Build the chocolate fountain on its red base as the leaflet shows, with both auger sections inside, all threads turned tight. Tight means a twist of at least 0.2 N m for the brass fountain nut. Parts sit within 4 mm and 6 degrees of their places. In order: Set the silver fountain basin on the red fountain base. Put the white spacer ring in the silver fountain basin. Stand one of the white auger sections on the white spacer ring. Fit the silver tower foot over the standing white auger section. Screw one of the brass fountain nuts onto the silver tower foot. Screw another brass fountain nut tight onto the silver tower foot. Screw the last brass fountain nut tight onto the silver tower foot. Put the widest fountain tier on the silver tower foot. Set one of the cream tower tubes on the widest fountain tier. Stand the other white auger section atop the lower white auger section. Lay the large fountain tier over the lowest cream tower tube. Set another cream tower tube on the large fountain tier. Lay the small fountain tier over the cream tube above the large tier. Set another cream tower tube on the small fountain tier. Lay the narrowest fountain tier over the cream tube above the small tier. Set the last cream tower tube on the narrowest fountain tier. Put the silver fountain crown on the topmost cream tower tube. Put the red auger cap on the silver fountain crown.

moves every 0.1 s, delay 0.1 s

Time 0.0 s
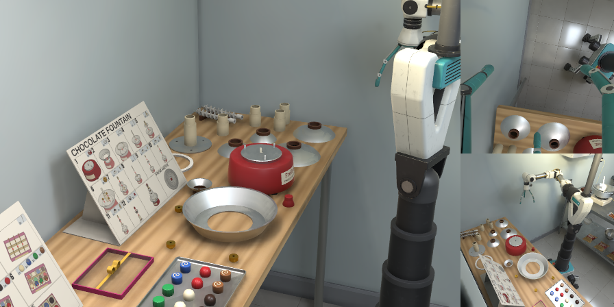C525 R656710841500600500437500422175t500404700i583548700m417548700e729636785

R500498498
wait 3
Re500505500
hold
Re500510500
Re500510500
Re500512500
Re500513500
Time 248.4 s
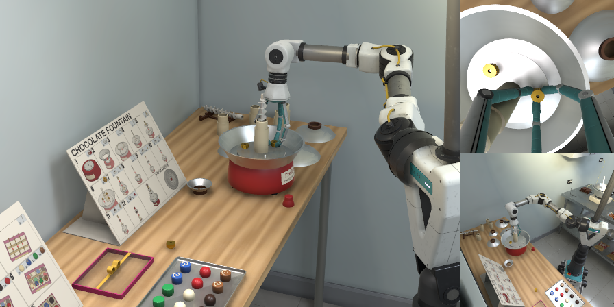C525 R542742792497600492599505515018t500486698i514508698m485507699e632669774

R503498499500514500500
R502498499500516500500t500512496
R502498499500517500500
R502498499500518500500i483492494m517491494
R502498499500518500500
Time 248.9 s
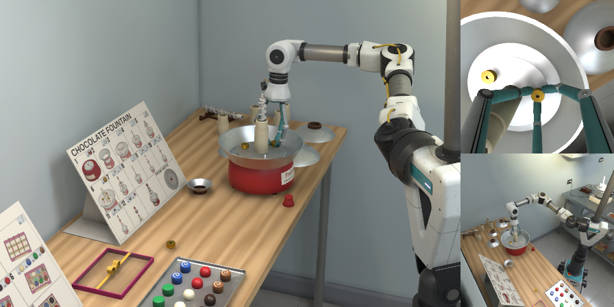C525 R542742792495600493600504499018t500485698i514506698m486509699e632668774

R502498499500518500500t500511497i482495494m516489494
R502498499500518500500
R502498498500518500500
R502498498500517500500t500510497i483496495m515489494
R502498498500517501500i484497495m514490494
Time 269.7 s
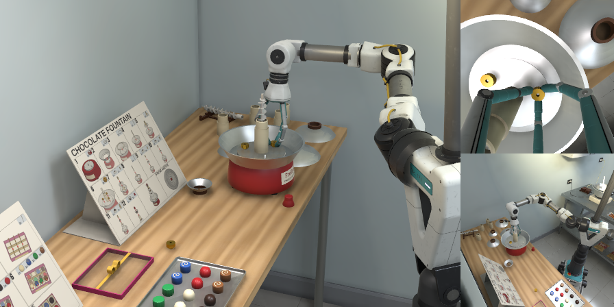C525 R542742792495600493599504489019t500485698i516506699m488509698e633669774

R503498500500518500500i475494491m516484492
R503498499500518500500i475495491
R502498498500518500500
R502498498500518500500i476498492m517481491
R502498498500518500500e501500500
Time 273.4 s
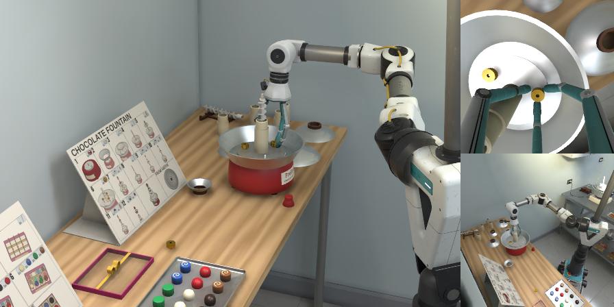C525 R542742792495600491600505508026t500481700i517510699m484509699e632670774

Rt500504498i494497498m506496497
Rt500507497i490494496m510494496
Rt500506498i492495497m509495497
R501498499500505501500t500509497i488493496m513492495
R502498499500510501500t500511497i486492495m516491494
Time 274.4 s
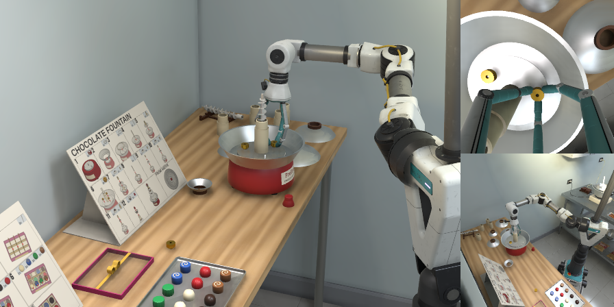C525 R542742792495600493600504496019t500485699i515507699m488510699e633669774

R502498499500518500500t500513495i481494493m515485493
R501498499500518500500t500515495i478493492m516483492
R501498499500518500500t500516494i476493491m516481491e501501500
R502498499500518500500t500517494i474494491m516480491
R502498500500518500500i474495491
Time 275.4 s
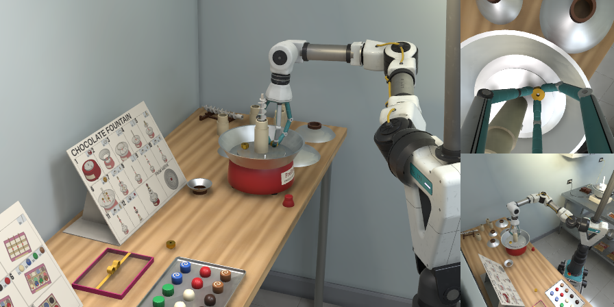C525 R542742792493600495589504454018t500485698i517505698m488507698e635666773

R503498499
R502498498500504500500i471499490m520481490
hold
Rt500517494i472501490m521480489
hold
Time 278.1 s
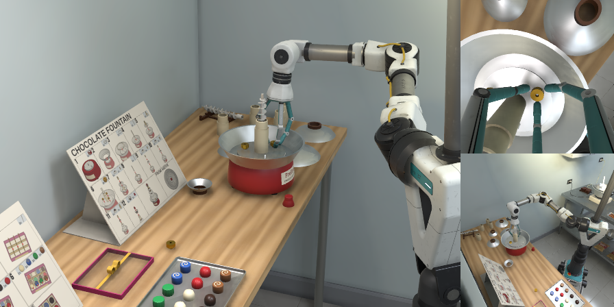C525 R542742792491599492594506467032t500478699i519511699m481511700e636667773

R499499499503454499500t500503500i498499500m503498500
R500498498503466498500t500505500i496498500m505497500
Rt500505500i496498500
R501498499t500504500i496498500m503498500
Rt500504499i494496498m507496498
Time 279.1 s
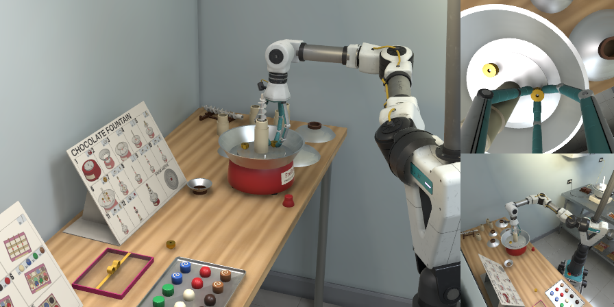C525 R542742792496600492599505513020t500484698i515508699m486508699e632670774

R502498499500517500500t500511496i484492494m517490493e500502500
R502498499500518500500i483493493
R502498499500518500500t500511496i482493493m516488493
R502498499500518500500t500514496i478492492m518485492
R501498499500518500500t500517494i475490490m522482489
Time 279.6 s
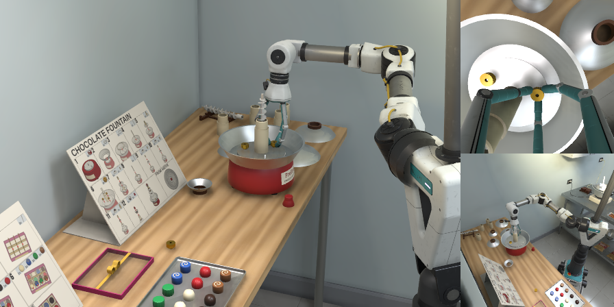C525 R542742792495600493600504492019t500485698i515507699m488509699e633670774

R501498499500518500500t500518493i474490489m521481489
R501498499500518500500t500517494i474491490m519481490
R502498499500518500500i474492490m517480490
R502497499500518501500i473493490m517478490
R502498499500518501500i473495490m515477490
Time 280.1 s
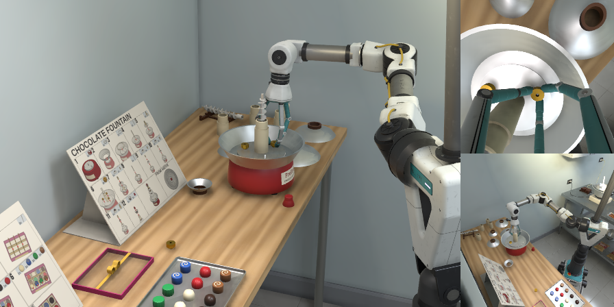C525 R542742792494600494595504469018t500485698i516505698m490511698e634668773

R502498499500518500500
R502498499500518500500t500516494i472496490m513475490e500500500
R501498499500517500500
R502498500500513500500t500517494i472497490m512473490
Rt501518493i470497489m513472489
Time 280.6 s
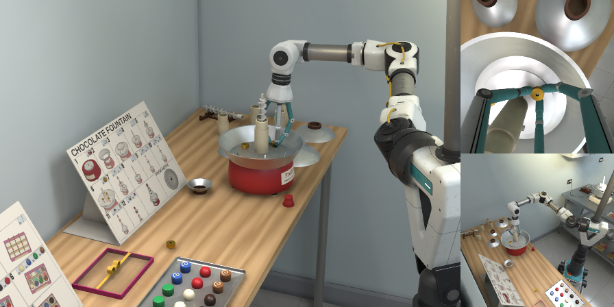C525 R542742792492600496585505447018t500485698i516506698m486503698e635666773

Rt501518493i468496488m520485490
R503498498500502500500i469493488m519502495
Rt501513496i478492491m517507497
Rt501509499i483492494m514509499
Rt500505499i488494496m509507499
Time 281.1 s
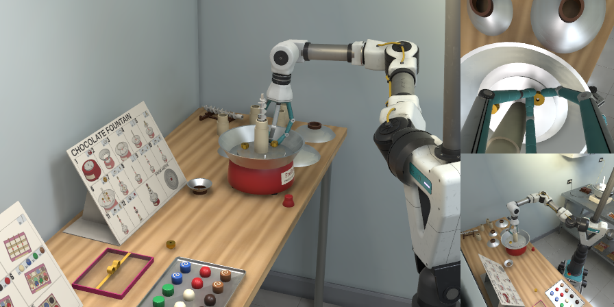C525 R542742794492600497582505444011t500491696i509509697m493488693e636666773

Rt500502499i496498498m503502499
Rt500500498i499501499m500500499
Rt500500498i500501499m500501499
Rt500500499i499502499m499502500
Rt500501499i499502499m498503500
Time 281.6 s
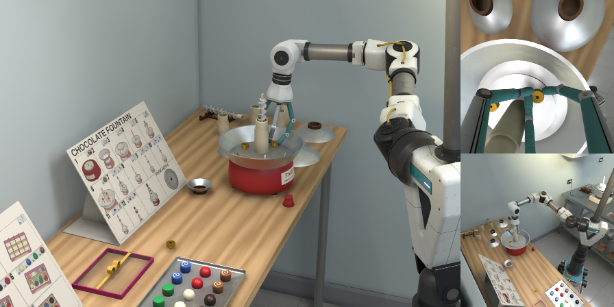C525 R542742793492600497582505444018t500486696i513509698m492486692e636666772

Rt500497500i503503500m493509503
R501499496t500491502i507503501m484516506
Rt500489502i509503501m480520507
Rt500492502i506501501m486527506
Rt500499501m500513502
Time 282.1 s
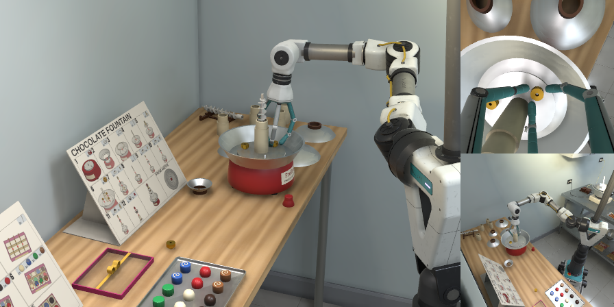C525 R542742792492600497583505444041t500474699i521514699m472509699e636666772

Ri500499501m506504501
hold
Rm503498500
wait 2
R502494499
R503489500
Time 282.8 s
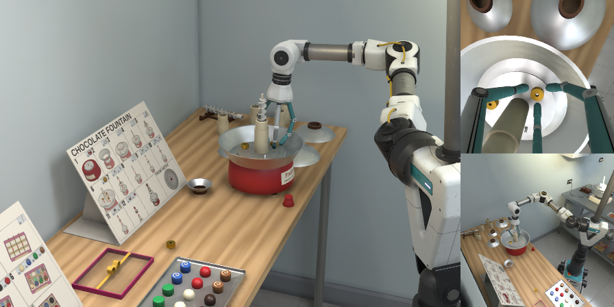C525 R542742792492600496583505444037t500475699i521513700m478513700e636666773

R505479501
R509470503
R514461505
R520457508
R521460508e509494496
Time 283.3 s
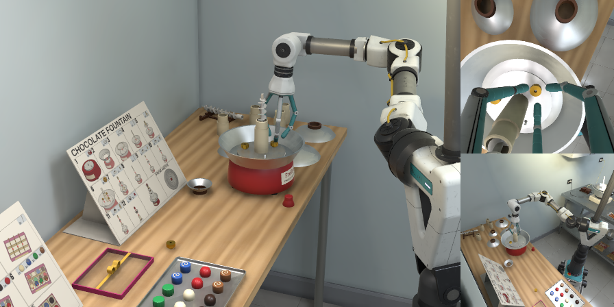C525 R544735793492600496583505444037t500475699i521513700m478513700e637664772

R518468507
R512479504
hold
hold
hold
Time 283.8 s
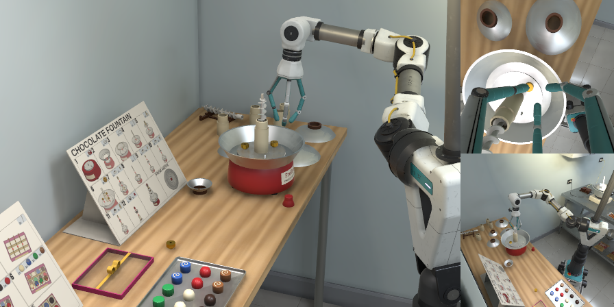C525 R550723796492600496583505444037t500475699i521513700m478513700e641661770

hold
R502493497t500497500i503501500m498501500
R503486494m497501500
R504474489
R505463483
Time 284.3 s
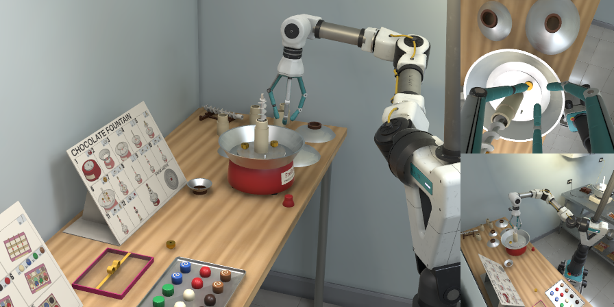C525 R550721795492600496583505444042t500473699i524514700m476514700e641661769

R506453477
R506448470
R505450462
R504456454
R499469445e499489495
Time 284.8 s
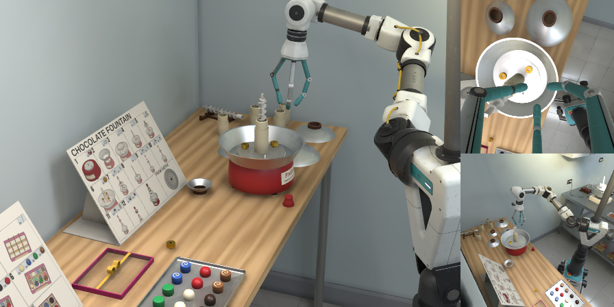C525 R552704785492600497583505444043t500472699i524514700m476514700e643654766

R493480439
R484491437
R475499438
R465503442
R458505447
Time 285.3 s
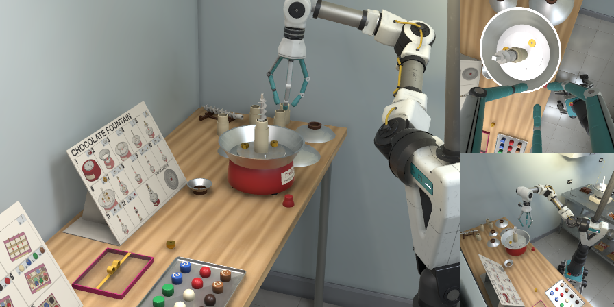C525 R546698760492600497583505444043t500472699i524514700m476514700e638648765

R455505454
R457505462
R465504472
R475502481
R485501488
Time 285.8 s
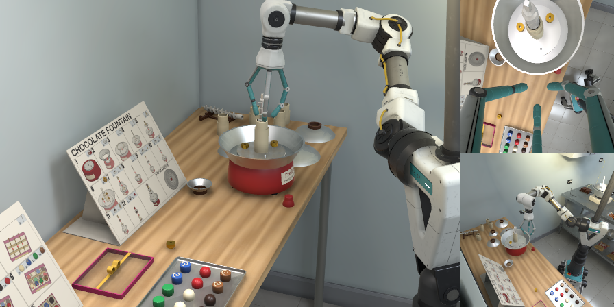C525 R531701747493600497583504444043t500472699i524514700m476514700e625645765

hold
hold
hold
hold
hold
B501504499
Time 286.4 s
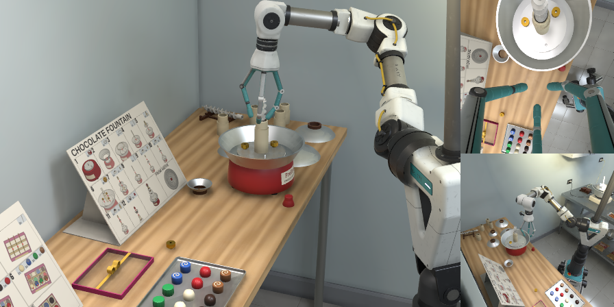C525 R528701745492600496583505444043t500472699i524514700m476514700e621644765

B504516496
B508532493
B511545491
B512550490
B511546490
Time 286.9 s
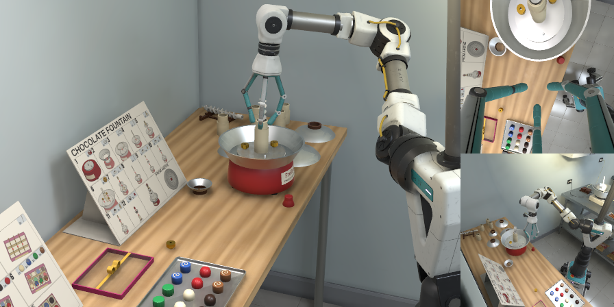C525 R530701734492600496582504442043t500472699i524514700m476514700e622644753

R501498500 B508534492
B504517496
hold
hold
hold
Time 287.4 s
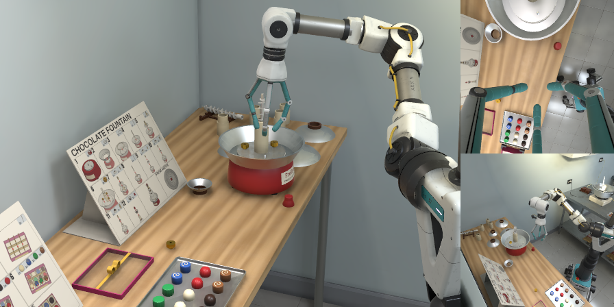C525 R532700721492600497580505441043t500472699i524514700m476514700e625645739

hold
hold
hold
hold
hold
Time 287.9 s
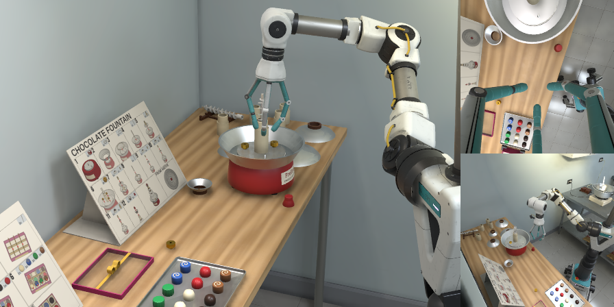C525 R531701723492600497581505441043t500472699i524514700m476514700e625645739

hold
hold
R496503496
R490507492
R479516485500500501500
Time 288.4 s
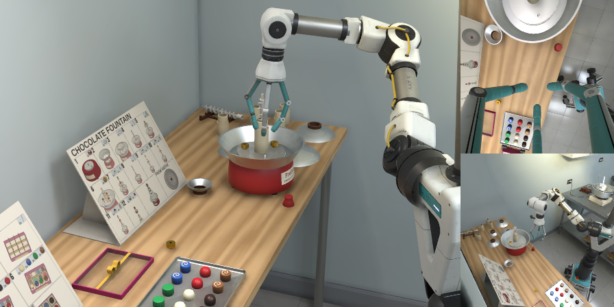C525 R531701722492600497581505441043t500472699i524514700m476514700e624644739

R469523478
R459532471499501502500
R450538466
R445543463499501503500
R443544462499501503500
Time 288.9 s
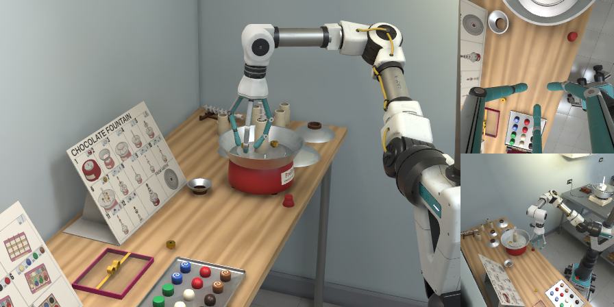C525 R517712713491600496580505440043t500472699i524514700m476514700e612644739

R443545462499501503500
R443544462498501504500
R442545461498501504500
R442545461498501504500
R442545461
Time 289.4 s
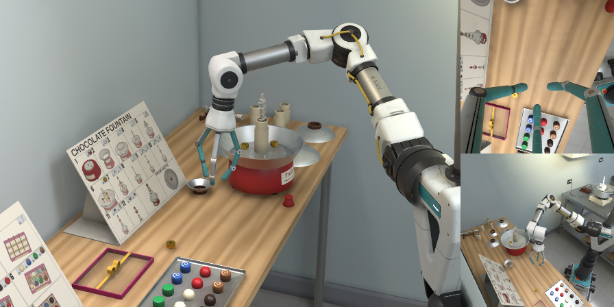C525 R492732697488599495579506439043t500472699i524514700m476514700e584643730

R442544461499501504500
R446541464499501504500
R452536468
R463528475499501503500
R473519481
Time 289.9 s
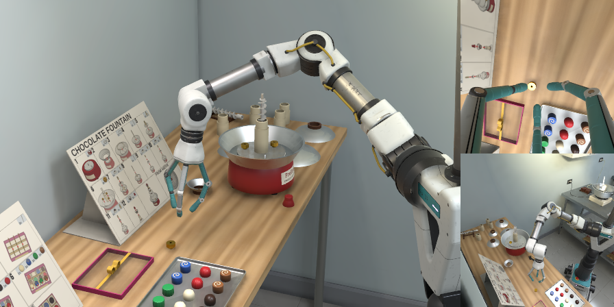C525 R473746685486599495578508438043t500472699i524514700m476514700e565645719

R485511488
R493504494499500502500
hold
hold
R501499499
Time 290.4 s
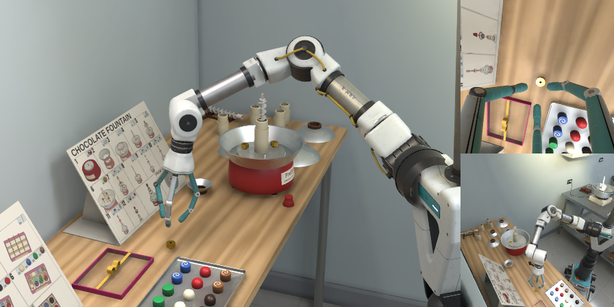C525 R467751681484599494578508438043t500472699i524514700m476514700e559647715

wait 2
R502503499
R502508498
R502518498
R501527498
R500533498
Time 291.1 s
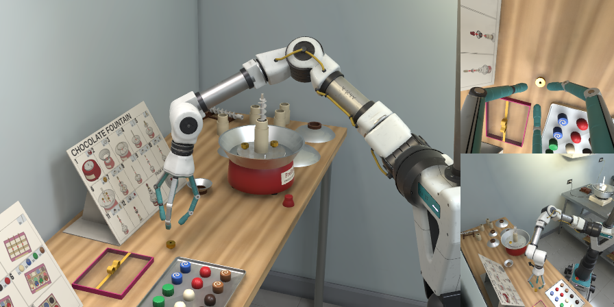C525 R467754681484598493578508438043t500472699i524514700m476514700e557649715

R500536498
R499532498
R500527498
R500519499
R501512499
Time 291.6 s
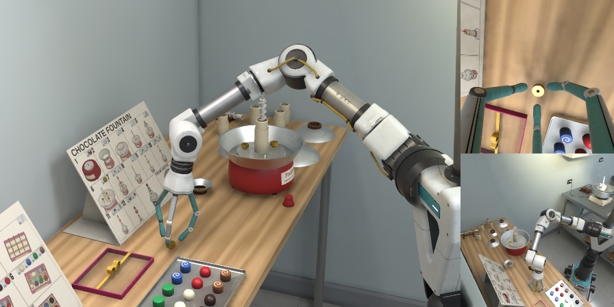C525 R467766681484599493578508438043t500472699i524514700m476514700e554653714

hold
hold
hold
Rt500502500i498499500m503498500
Rt500508500i493496500m508496499
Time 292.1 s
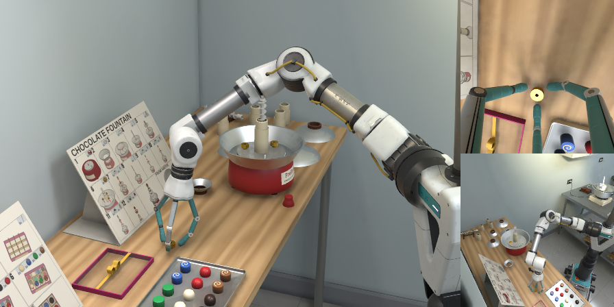C525 R467769681484598493578509438043t500472699i524513699m476514700e553654714

Rt500511500i490495500m511494499
Rt500502500i497499500m504498499
Rt500508497i489494496m512493496
R501498499t500516494i480489492m520488492
Rt500521493i475486490m525485490
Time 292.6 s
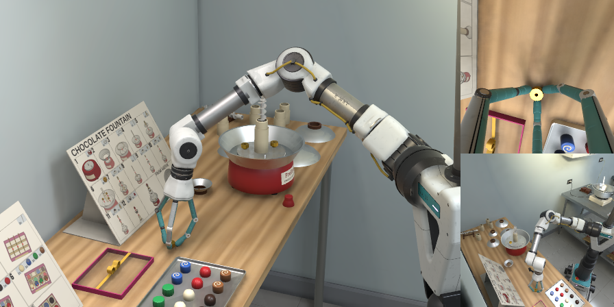C525 R467769681484598493578508438019t500483698i514508698m488507698e553654714

hold
Ri478486491
hold
hold
R501494499
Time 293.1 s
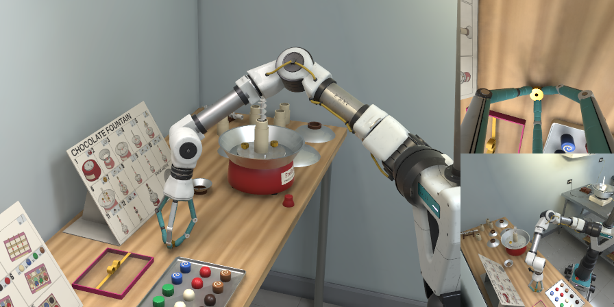C525 R467769680484598493578509438018t500484698i513508698m488508698e553654714

R501489499
R502480499
R503473500500501500500
R506467504500503500500
R509463509500506500500i479485490m522485490
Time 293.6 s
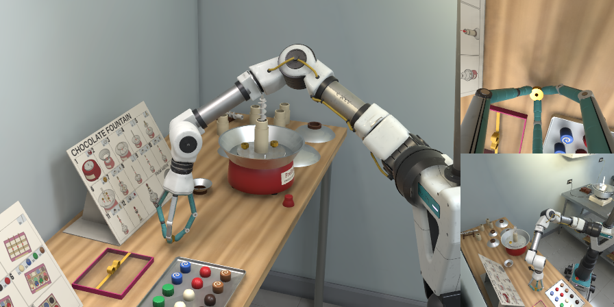C525 R467764681484598493578509438018t500484698i513508698m488508698e554652714

R517464517501511500500e522487513
R523467524501515500500e528487517
R529471532500520500500e533487520
R533474537500523500500e536487520
R536476540500525499500
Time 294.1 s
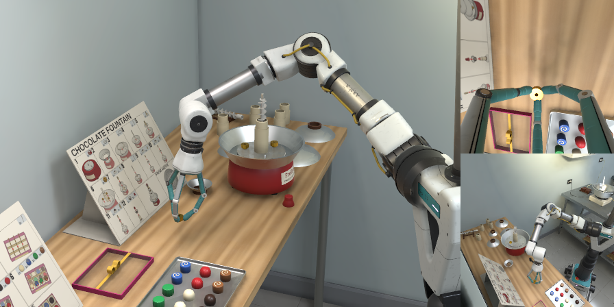C525 R473752689482598496566509425018t500483698i513508698m489507698e564646719

R537477541500526499500
R537477542500526499500
R538477542500526499500
R537477542501526499500
R537478542501526499500
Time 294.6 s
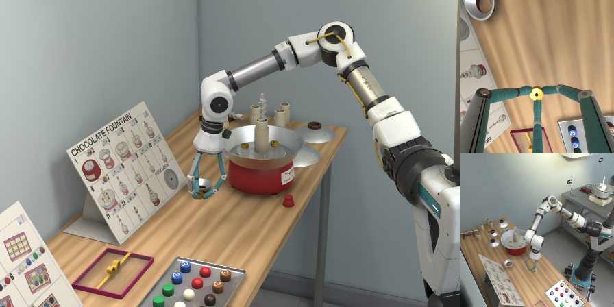C525 R487743706482598502537508407018t500483698i513508698m489507698e580640726

R537478542501527499500m521484490
R537477542500527500500
R537477542500527500500
R537477542500526500500
R537477542500526499500
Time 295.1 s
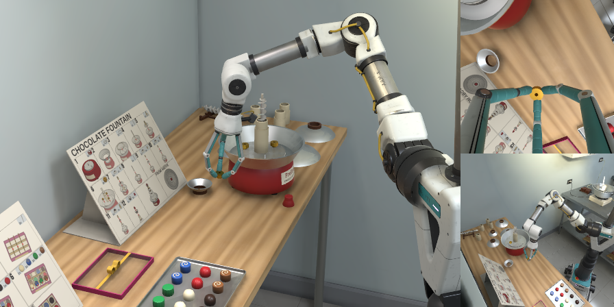C525 R501735723484598508502508400018t500483698i513508698m488507698e596635729

R537477542500526499500
R537478542501526499500
R537478543501526499500
R537480543501527499500
R536482542500527500500e525500502
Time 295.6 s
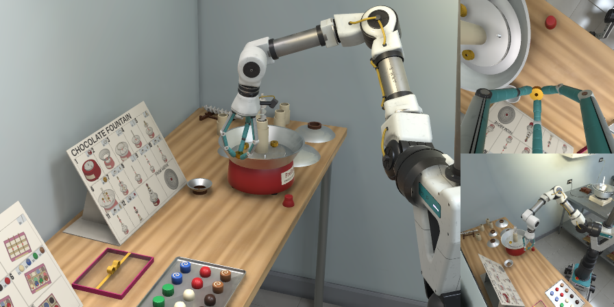C525 R515727740488598513468508406018t500483698i513508698m488507698e609630728

R536487542500527500500e524507507
R536492542500526500500e521509508
R535500542500525500500e516507506
R533508539501523499500e510505505
R527516535501520499500e504507506
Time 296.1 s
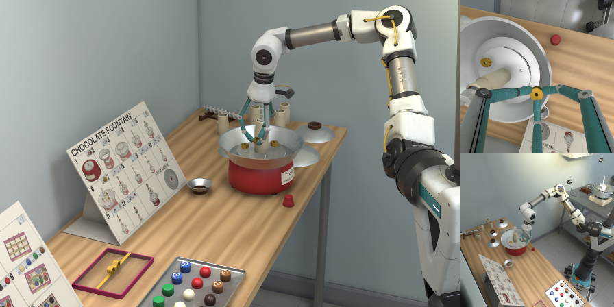C525 R528724757493599515438508422018t500483698i513508698m488507698e619630728

R521523530501516499500e499509508
R514526522500511500500t500518494i479484490m521484490
R508526516
R504521510501503500500
R502515506
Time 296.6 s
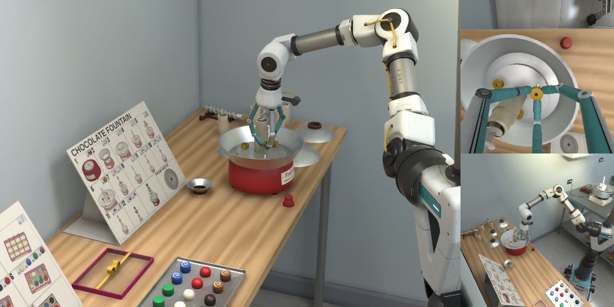C525 R535733768496599516425508434018t500483698i513507698m488507698e620633731

hold
hold
hold
hold
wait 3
R501498498
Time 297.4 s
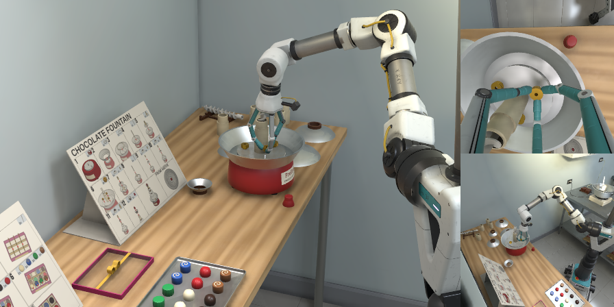C525 R535736769497598517425509435018t500483698i513507698m488507698e619634732

Rm520483490
hold
hold
R500499499499500500500
R499501499498500500500
R498503499498500499500
